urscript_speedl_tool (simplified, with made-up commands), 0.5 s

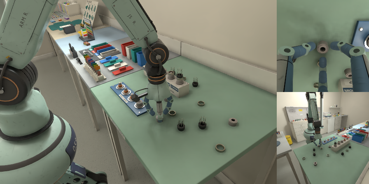R 27 467 554, 0 100 0, 0 0 100, 37, tips 0 -27 146, 23 13 147, -23 13 146. Base. Camera 497, -6 54 84, 99 11 0

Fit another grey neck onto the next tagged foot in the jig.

speedl(in_tool([-0.001, -0.001, 0.022, 0.00, 0.00, 0.00]), a=5)
rq_move(197)
set_thumb([0.000, 0.009, 0.000])
set_index([-0.009, -0.007, 0.000])
set_middle([0.008, -0.004, 0.000])
set_base([0.000, 0.000, 0.000])
